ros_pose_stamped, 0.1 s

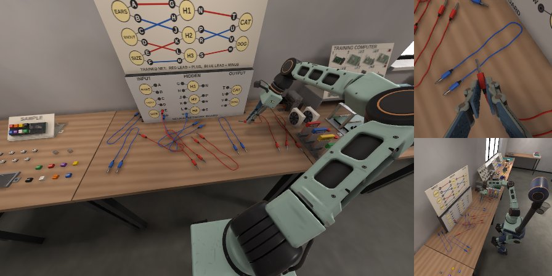R 537 -176 119, 8 37 -92, 97 -24 -1, 13. Base. Head -7 47. Camera -1 125 592, 67 -9 -73, -13 -99 0
pose: {position: {x: 0.5365, y: -0.1757, z: 0.1193}, orientation: {x: -0.774, y: -0.602, z: -0.151, w: 0.124}}
gripper: {position: 0.0125}
base: {forward: 0.0000, left: 0.0000, turn_left: 0.000}
head: {pan: -0.127, tilt: 0.825}

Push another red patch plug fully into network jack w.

pose: {position: {x: 0.5557, y: -0.1519, z: 0.1223}, orientation: {x: -0.866, y: -0.459, z: -0.173, w: 0.093}}
gripper: {position: 0.0000}
head: {pan: -0.127, tilt: 0.824}
